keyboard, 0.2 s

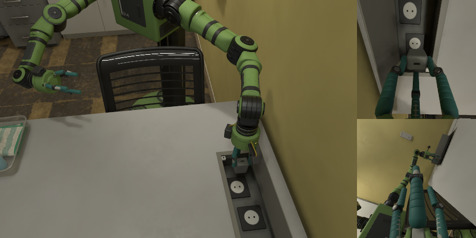R -382 603 666, 93 -15 -34, -19 61 -77, 60. L 191 768 459, 2 99 -14, -81 -7 -58, 46. Camera 1578, -2 77 64, 100 3 0

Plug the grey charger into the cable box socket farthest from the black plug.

L> d3 f32 s4 x10
